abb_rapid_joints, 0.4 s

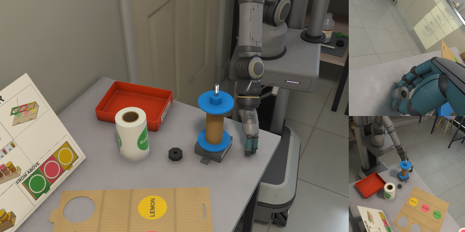R joints 25 27 26 120 35 -1 -53, 509 24 13, 0 0 -100, 98 22 0, 19, tips 12 22 104, 20 52 105, 5 54 106. Torso joints 441. Base. Camera 1316 75 831, -71 -23 -66, -29 96 -3
MoveAbsJ [25.4,27.2,25.6,119.9,34.7,-0.7,-53.3], vmax, fine, tool0;
g_MoveTo 18.5;
Set_thumb [12.0,21.7,104.3];
Set_index [20.3,52.2,105.5];
Set_middle [5.0,53.5,106.1];
Set_torso [440.9];
Set_base [0.0,0.0,0.0];

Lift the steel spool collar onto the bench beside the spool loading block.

MoveAbsJ [21.8,22.5,21.6,119.9,35.3,3.9,-51.8], vmax, fine, tool0;
g_MoveTo 39.0;
Set_thumb [12.5,10.7,104.3];
Set_index [20.3,65.9,105.4];
Set_middle [5.0,66.3,105.5];
Set_base [0.2,-0.2,0.0];
